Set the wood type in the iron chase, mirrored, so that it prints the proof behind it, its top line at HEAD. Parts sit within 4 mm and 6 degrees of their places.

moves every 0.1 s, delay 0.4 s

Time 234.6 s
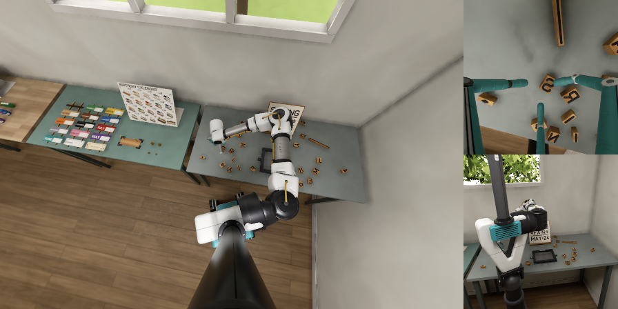C569 R475771367500600500595500467057t500465680i530517680m470517680e555657350

R504519506500498500500
R503525505
R501522503
R500516499
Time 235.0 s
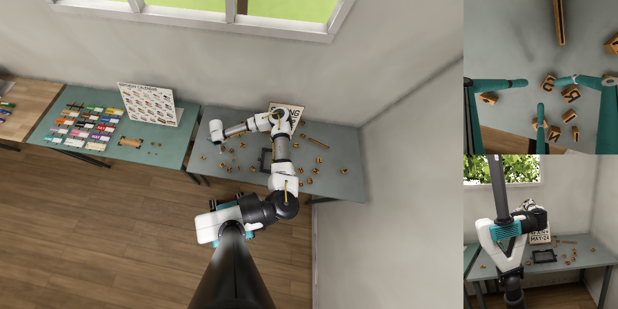C569 R475772367500600500595500468057t500465680i530517680m470517680e555657350

R500509499t500503493i497499493m502499493
R500505499t500508488i493496488m507496488
Rt500501500i498499500m501499500
Rt500503499i497498499m503498499
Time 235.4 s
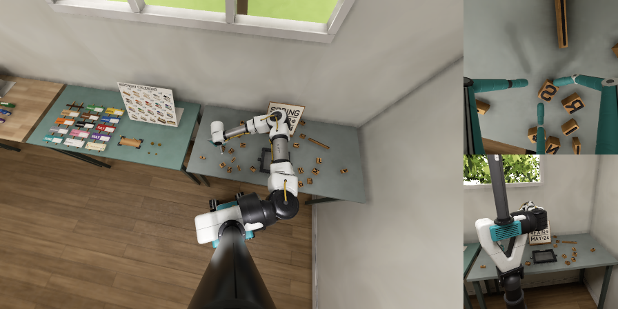C569 R476780368500600499595500469057t500465680i530517680m470517680e554663350

Ri496498499m504498499
Rt500504496i495497496m506497496
Rt500502499i495498498
hold
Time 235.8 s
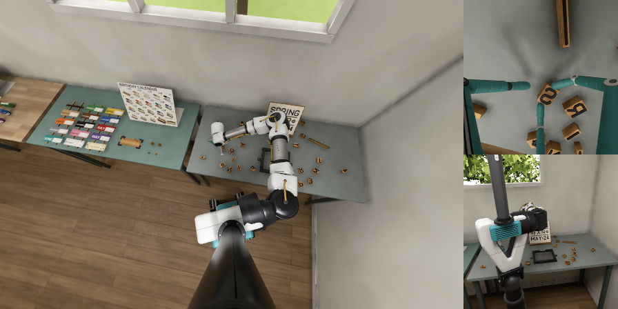C569 R476782368500600500595500469048t500469675i526515675m473515675e554664350

hold
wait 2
R499496499
R499492499
R499484499
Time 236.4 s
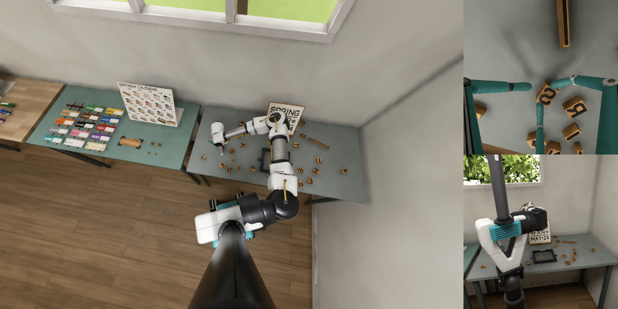C569 R476782368500600500595500469043t500474671i525513672m475513672e554664350

R501478498500501500500
R504473498500506500500
R508472497500513500500e514483499
R515478497500523500500e518486498
R521486495500533500500
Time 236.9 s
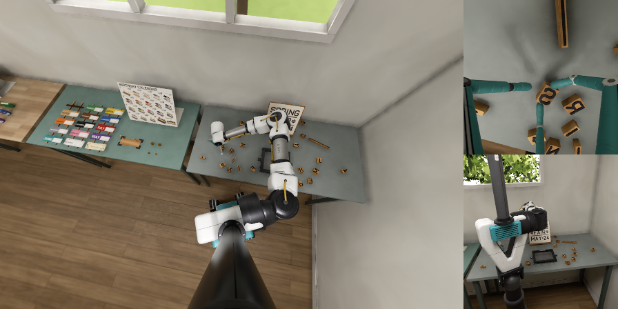C569 R476777368500600500595500469043t500474671i525513672m475513672e555661350

R529493493500544500500
R534496493500551500500
R537498493499555499500e538503489
R537499493499557499500e537502488
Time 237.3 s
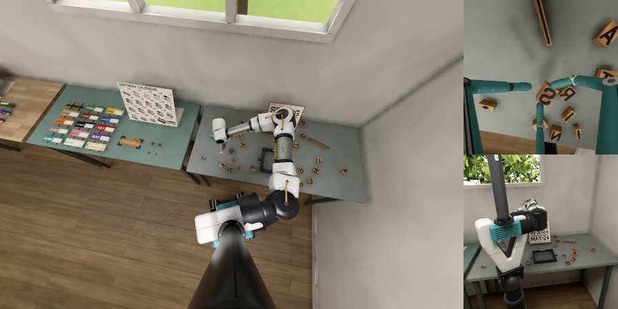C569 R481769367500600500584500446043t500474671i525513672m475513672e562656349

R537499493500558499500e535504487
R537500492500558500500e539505484
R537499492500557500500e537506483
R538499493499557500500e538505481
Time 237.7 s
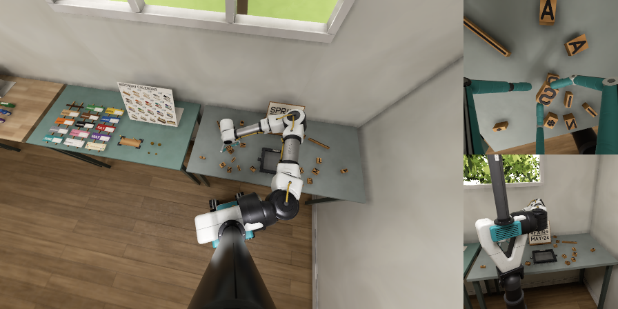C569 R493769366500600500534500406043t500474671i525513672m475513672e574657346

R538499493499557500500e536504480
R537499493500558500500
R537499492500558499500
R537499492500558499500
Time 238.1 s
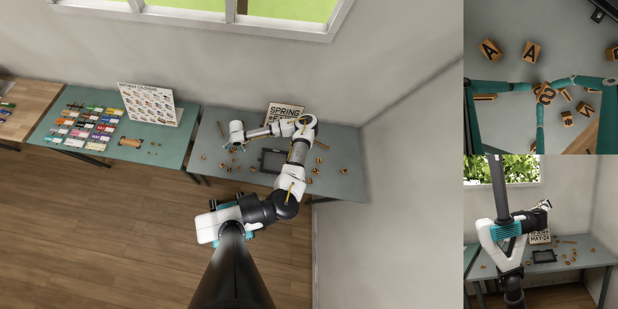C569 R507769363499600500464500407043t500474671i525513672m475513672e587659340

R537499493499557500500
R538499493500557500500e532502473
R537498493500557500500e531500472
R537498492500557500500e530499471
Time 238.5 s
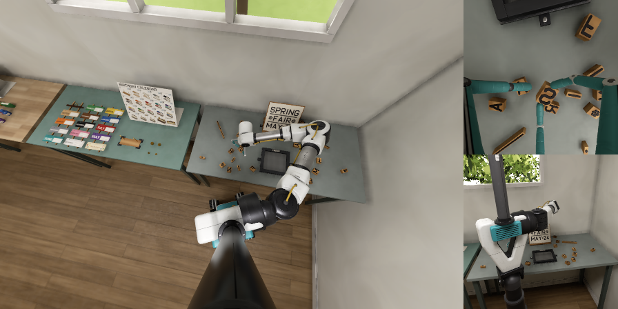C569 R520769361499600500412500453043t500474671i525513672m475513672e600661332

R537499492500557500500
R537499492500558500500
R537499493500558500500
R537499493500557500500
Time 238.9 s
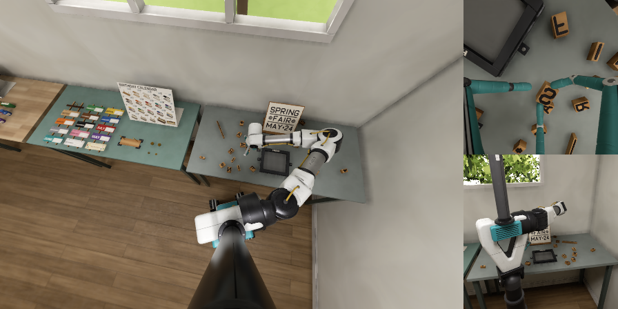C569 R534769359499600500402499522043t500474671i525513672m475513672e611661323

R537499493500557500500
R538499493500557500500e520495470
R538498493500558500500
R537498493500558500500
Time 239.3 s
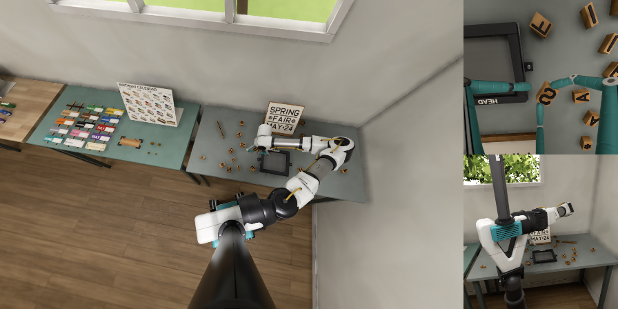C569 R547769357499600501441499580043t500474671i525513672m475513672e620662312

R537499492500557499500
R537499492500557499500
R537499493500557499500
R537499493500557500500
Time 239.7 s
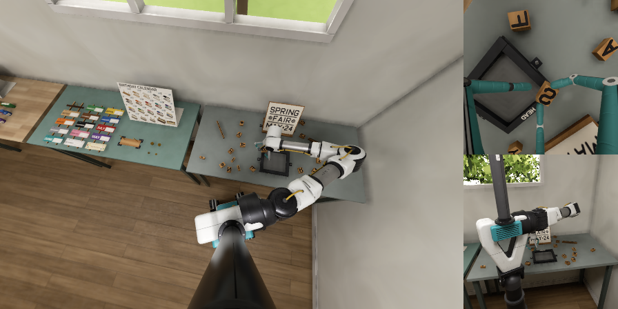C569 R561769355499600501508499600043t500474671i525513672m475513672e627660301

R537498493500557500500
R537499492500557500500
R534503493501553499500
R530507494500547499500
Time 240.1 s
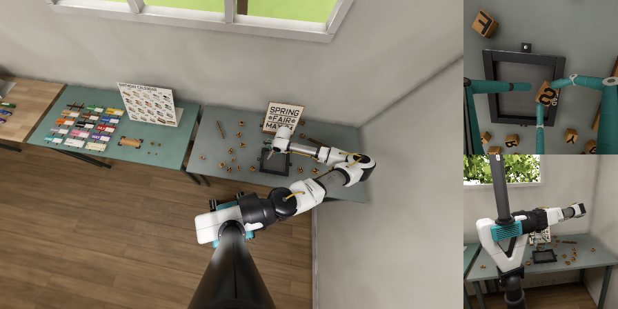C569 R574769353501600501571499571043t500474671i525513672m475513672e631659292

R524509495500537499500
R518508497500528500500
R512507497500519500500
R506504497500511499500
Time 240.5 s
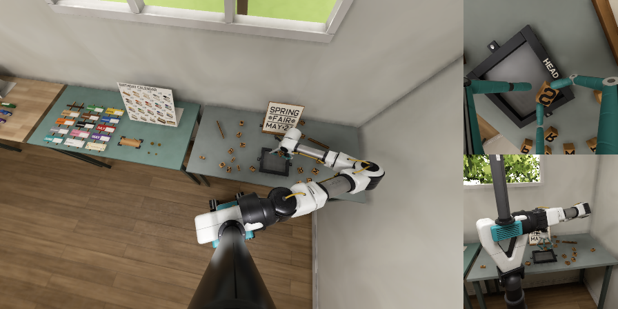C569 R587771351501600500599499512043t500474671i525513672m475513672e634657284

R502501498500505499500
hold
hold
hold
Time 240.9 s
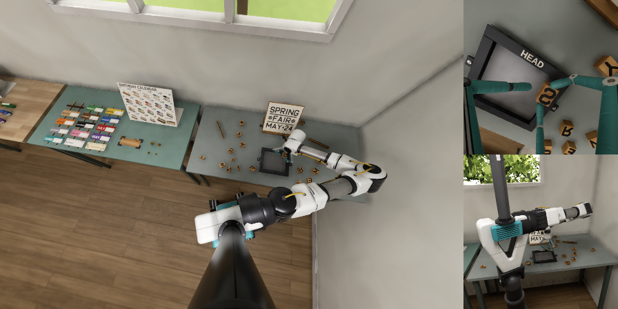C569 R592774350501600499599499484043t500474671i525513672m475513672e634657282

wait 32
R501501503501502500500
R503504506501503500500
R503509505501503500500
R501513502
R501513499
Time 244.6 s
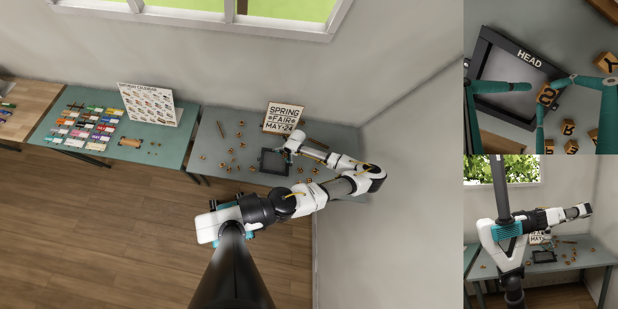C569 R592774350502600499599498483043t500474671i525513672m475513672e634657282

R501511498
R501507498
R501504498
hold
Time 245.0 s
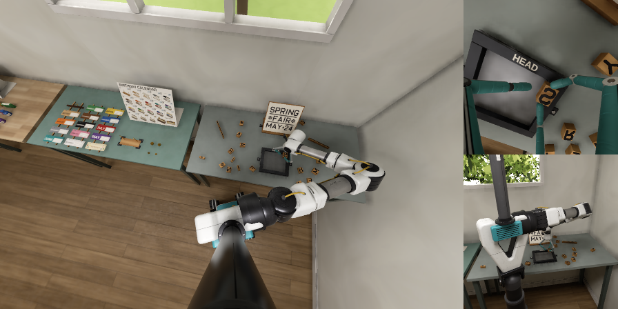C569 R594778352502600500598498480043t500474671i525513672m475513672e634658285

hold
hold
hold
hold
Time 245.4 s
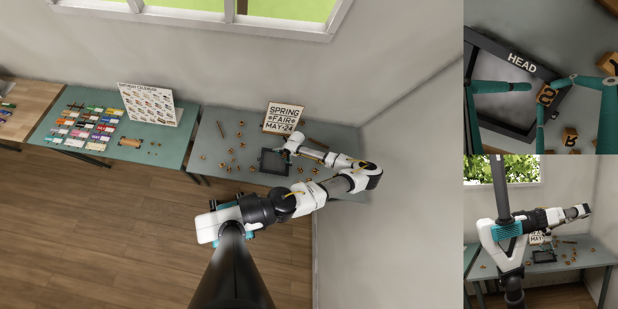C569 R594781352502600500598498480042t500474671i525512672m475513672e633659285

hold
hold
hold
hold
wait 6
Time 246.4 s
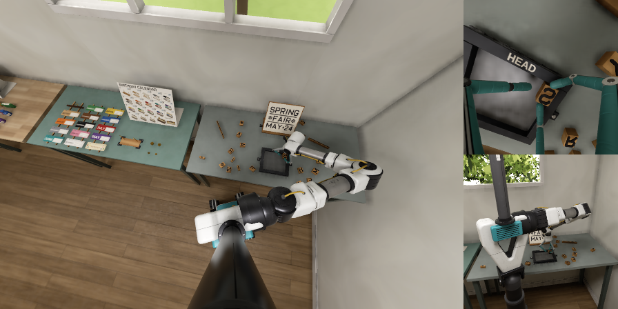C569 R594781352502600500598498480042t500474671i525512672m475513672e633659285

Ri496500499m504500499
R499498499t500497501i498502500m502501500
R499496499t500495502i501503501m499503501
R499492499t500494503i503504502m497504502
R500486499i503504502
R500479498t500496507i504503507m496503507
R502474491500498500500m498501506
R505473482500495500500i501500504
R510480469500491500500
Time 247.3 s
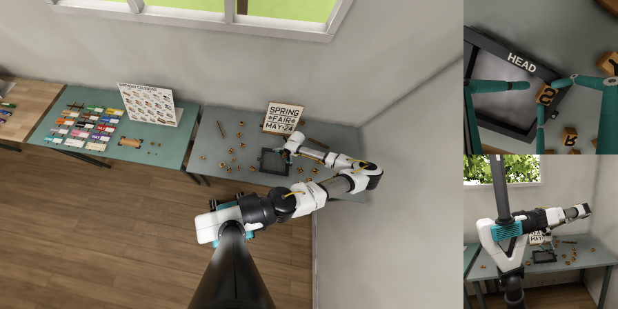C569 R594779352502600500598498480051t500468674i527515674m472516674e634658284

R515489456500487500500
R520495443499483500500
R524497434499480501500e505490433
R526498429499478501500e501490426
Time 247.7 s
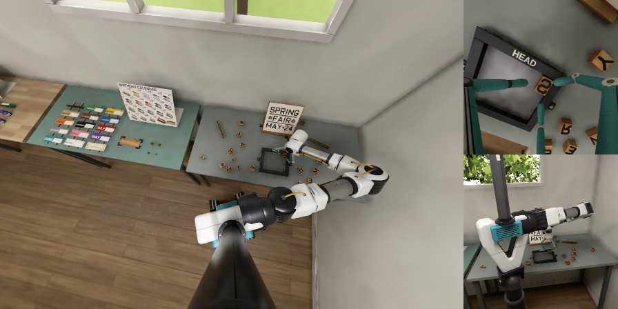C569 R596771349502600501599498483058t500465680i531518680m470518680e636655276

R524499429500478501500e496486427
R523501433500479501500e492477438
R520502441499482500500e491476450
R516504453499485500500e491482466
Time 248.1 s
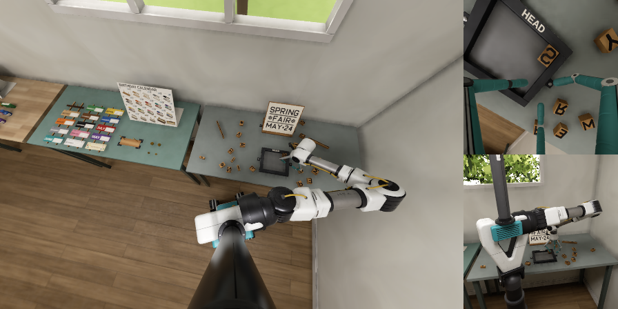C569 R604769329501600500600499505057t500465680i531517680m470517680e638649253

R512506464499489500500
R508506476499493500500
R505504486500496500500
hold
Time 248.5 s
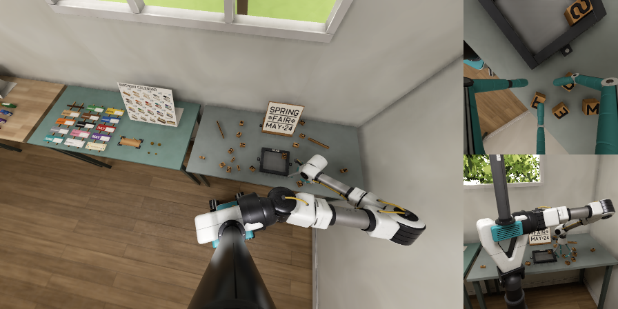C569 R612770307500600500596500529057t500465680i531517680m470517680e635642235

hold
hold
hold
hold
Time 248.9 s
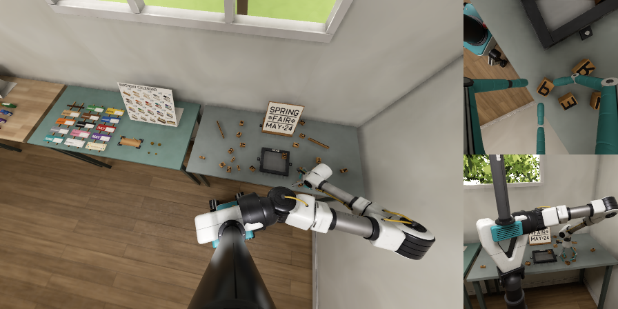C569 R615772298500600500593500538057t500465680i531517680m470517680e634639231

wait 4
R498500501
hold
hold
hold
R498508500499502500500
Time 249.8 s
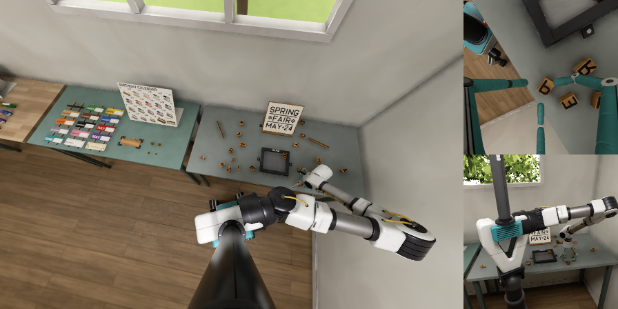C569 R615772298500600500593500538057t500465680i531517680m470517680e634639231

R497517500499504500500
R497523500
R498521500
R498515500
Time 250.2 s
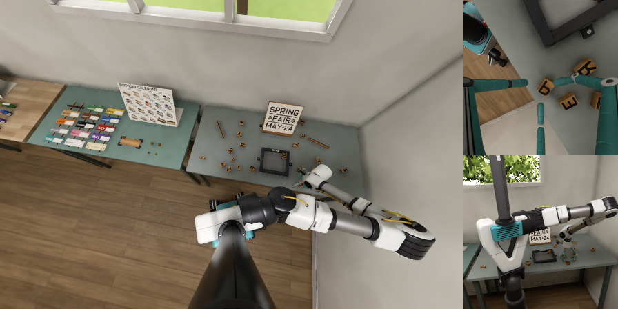C569 R615773298500600500593500537057t500465680i531517680m470517680e634640232

R499509500t500503493i497499493m502499493e502508505
R499505500t500508487i493496487m507496487
R499503499t500501500i498499500m501499500
Rt500502500i497498500m503498500
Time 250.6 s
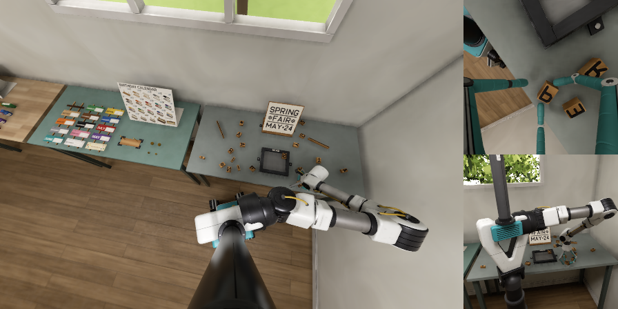C569 R614781298500600499594500534057t500465680i531517680m470517680e636643237

Rt500503500i495498500m505498500
Rm506497497
Ri495498498m505498498
hold
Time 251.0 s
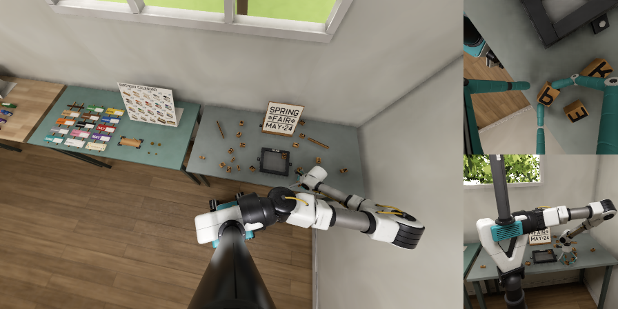C569 R615782298500600499594500534049t500469675i527515675m473515675e636645237

hold
hold
hold
R499496500
R499492500
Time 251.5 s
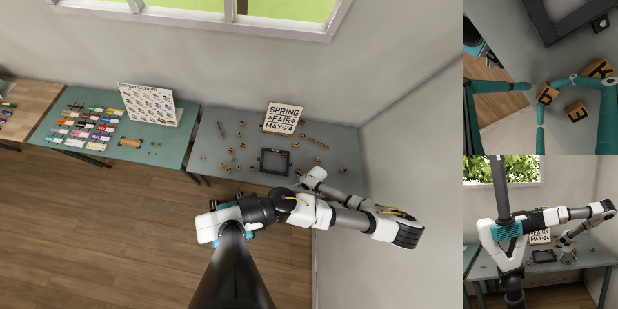C569 R614782298500600499594500534043t500473672i525513673m475513673e636645237

R499484500
R498477500500499500500
R496473504500494500500
R495473509500487500500
R492478517500476500500e501493509
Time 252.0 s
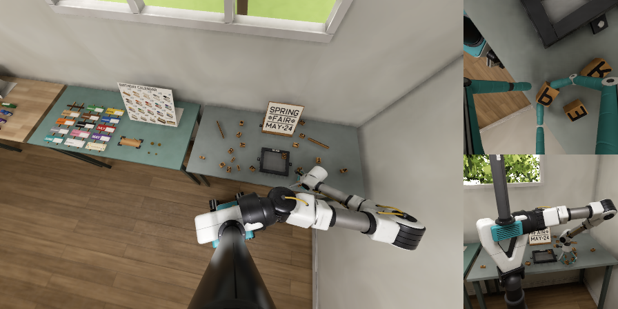C569 R615780298500600499594500534043t500473672i525513673m475513673e635644235

R489485525500466500500e504498520
R486492533500456500500e507502531
R484497538500448500500e507507541
R483499541500444500500e507509542
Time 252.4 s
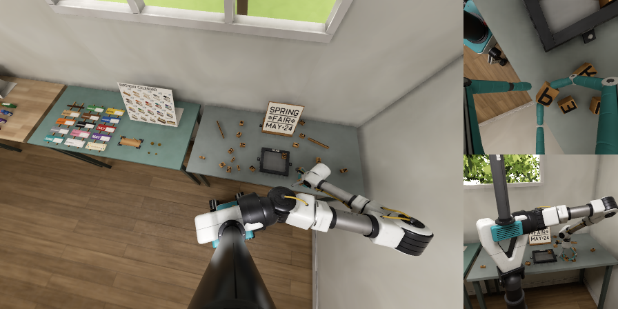C569 R613771301500600500588500547043t500473672i525513673m475513673e635639234

R482499542501442500500e505511541
R482499542501442500500e504512539
R482499542501442500500
R483499542501442500500
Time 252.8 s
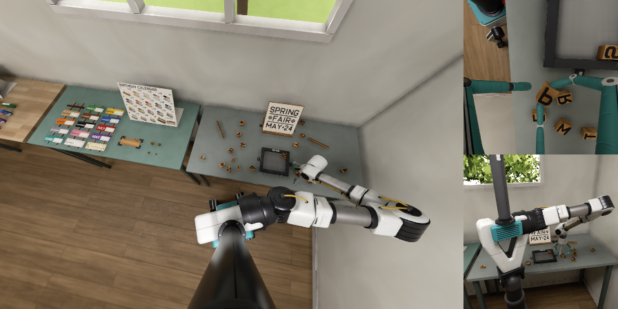C569 R608769314500600500546500589043t500473672i525513673m475513673e637641246

R482499542501442500500
R482499541501441500500
R483499541501442500500
R484503538500447500500
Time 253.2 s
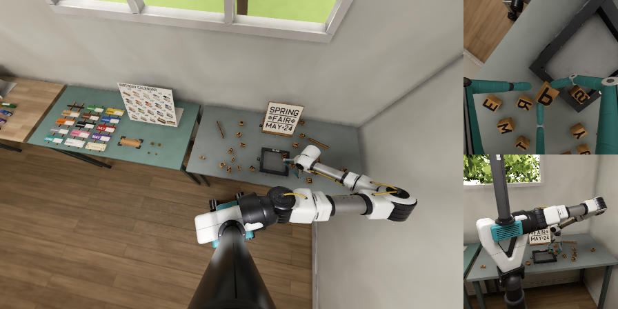C569 R602770329499600501476499597043t500473672i525513673m475513673e638646260

R486507533500453500500
R488509526501462500500
R491509519501470500500
R494506512501480500500
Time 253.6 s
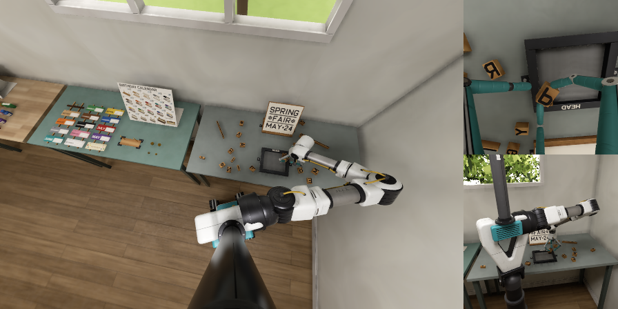C569 R597770343498600500419498558043t500473672i525513673m475513673e636651274

R496503507500489500500
R498501503500495500500
hold
R499499499
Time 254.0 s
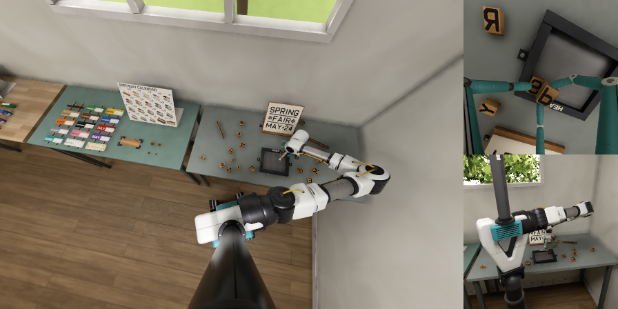C569 R593774352498600500402498521043t500473672i525513673m475513673e634656282

hold
hold
hold
hold
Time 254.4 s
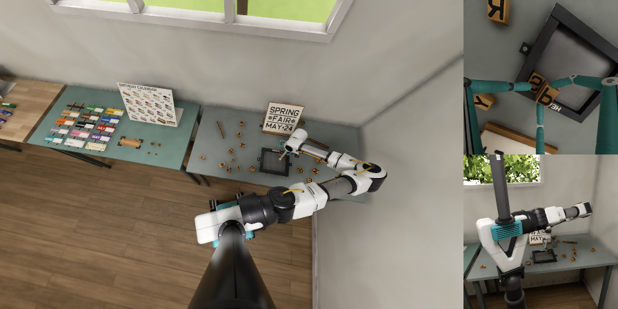C569 R593774353498600500401498517043t500473672i525513673m475513673e634656283

hold
hold
R500498498
hold
hold
R499498498
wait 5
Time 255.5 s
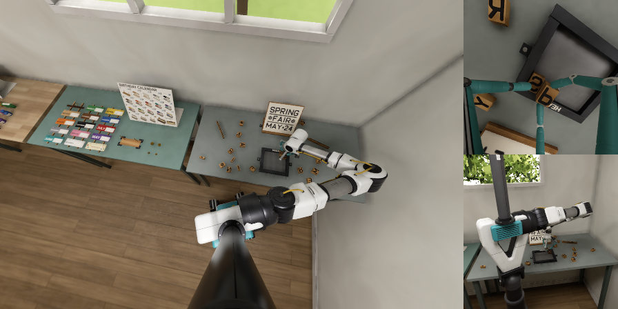C569 R593774352498600500401498517043t500473672i525513673m475513673e634656282

R498502499
R497505499501499499500
R497508499
R498510499
R499509499
R500507499
R501504498
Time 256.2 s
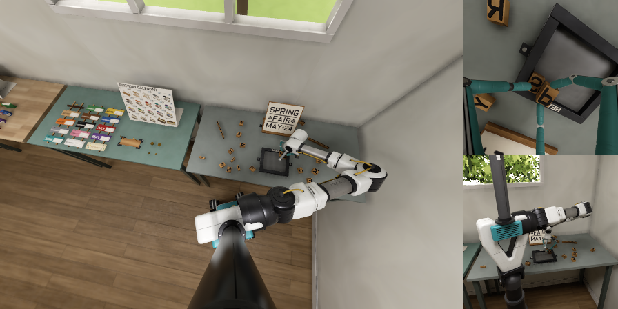C569 R593776352498600500401498516043t500473672i525513673m475513673e634657283

R503501498
R503501498
R503501498t500499501
hold
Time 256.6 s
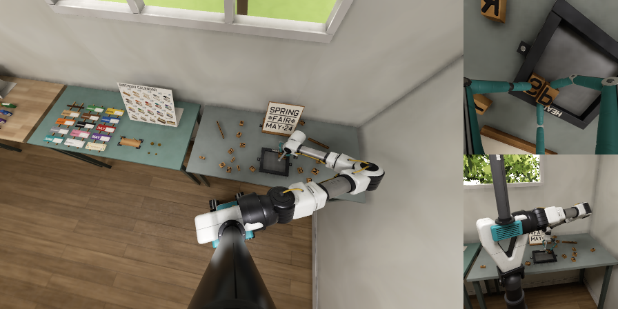C569 R593779352499600500401499516043t500474671i525513673m475513673e634658284

hold
hold
hold
R500500499t500498502i496500499m504499499
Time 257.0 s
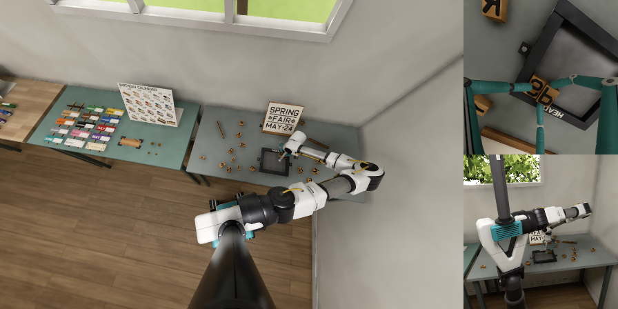C569 R594779352499600501401499516042t500475670i525513673m475513673e634658284

R500499499t500495503i499501500m501501500
R500497499t500493504i502503501m498503501
R500494498t500492503i503503501m497503501
R500488498t500494502
R500480498t500495506i503502505m497502505
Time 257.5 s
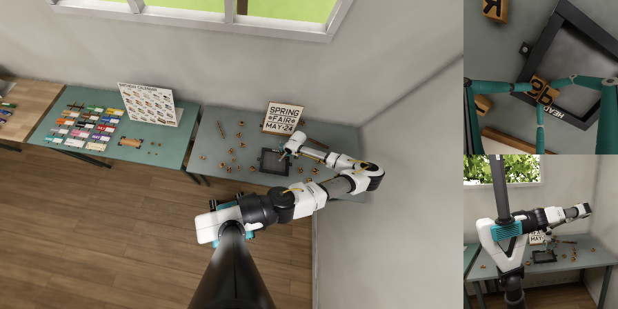C569 R594779353499600501401499516042t500475671i525513673m475513673e634658284

R505476494500498500500t500498506
R512478488500496500500i501501504m499501504
R523485479500494500500e507486472
R532493471500491500500e507485466
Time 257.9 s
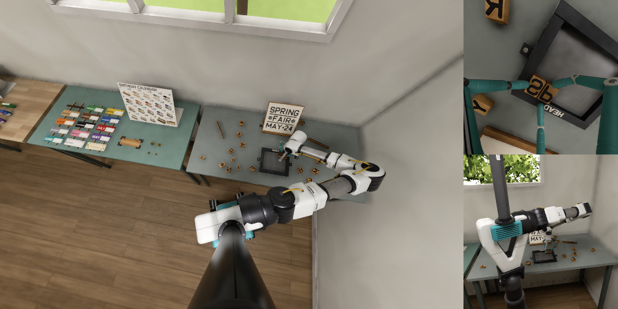C569 R594777352499600501401499516053t500466674i528516675m472516674e634656282

R543497462500488500500e506481460
R550499456500486500500e504477458
R550500457500487500500e502478461
R546502460500488499500e500482467
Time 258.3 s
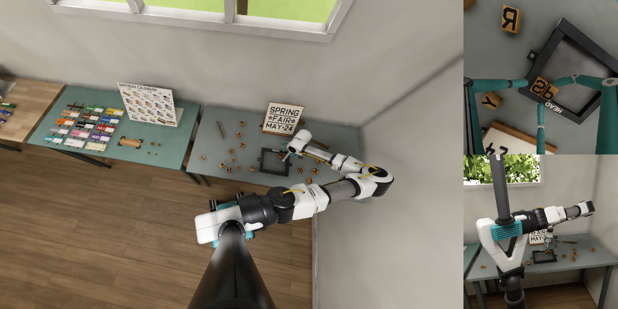C569 R600770348499600501401499511057t500465680i530518680m470518680e637651273

R537504468500490499500
R528505475500492499500
R517505484499495500500
R510503490
